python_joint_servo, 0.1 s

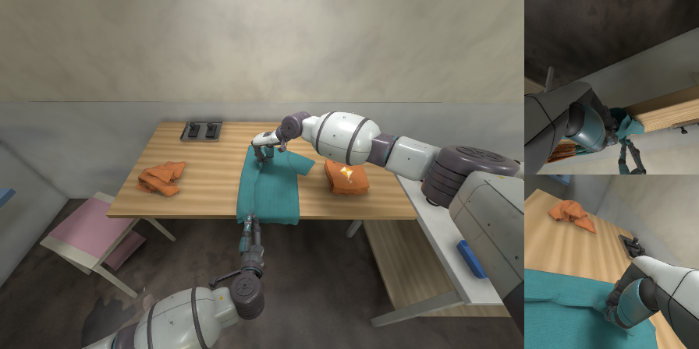R joints 90 29 -85 75 84 -41 -17, 831 -1 52, 3 4 -100, 52 85 5, 0, tips 20 46 154, 29 62 155, 5 59 154. L joints 31 33 -66 117 -49 -65 -84, 555 46 23, 95 8 30, -31 25 92, 0, tips 18 -49 154, 31 -59 154, 6 -63 156. Torso joints 488. Base. Head 0 48. Camera 190 0 671, 67 0 -74, 0 -100 0
right.servo_j([1.578, 0.508, -1.487, 1.317, 1.468, -0.716, -0.297])
right.gripper.move(0.000)
right.move_thumb(0.020, 0.046, 0.154)
right.move_index(0.029, 0.062, 0.155)
right.move_middle(0.005, 0.059, 0.154)
left.servo_j([0.533, 0.571, -1.146, 2.050, -0.847, -1.126, -1.458])
left.gripper.move(0.000)
left.move_thumb(0.018, -0.049, 0.154)
left.move_index(0.031, -0.059, 0.154)
left.move_middle(0.006, -0.063, 0.156)
torso.move(0.488)
base.move(0.000, 0.000, 0.000)
head.move(0.000, 0.837)

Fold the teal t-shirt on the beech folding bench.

right.servo_j([1.598, 0.515, -1.512, 1.358, 1.355, -0.700, -0.096])
right.move_thumb(0.025, 0.076, 0.142)
right.move_index(0.029, 0.042, 0.146)
right.move_middle(0.007, 0.051, 0.149)
left.servo_j([0.532, 0.576, -1.144, 2.056, -0.843, -1.127, -1.460])
left.move_thumb(0.025, -0.079, 0.141)
left.move_index(0.028, -0.042, 0.146)
left.move_middle(0.007, -0.051, 0.149)
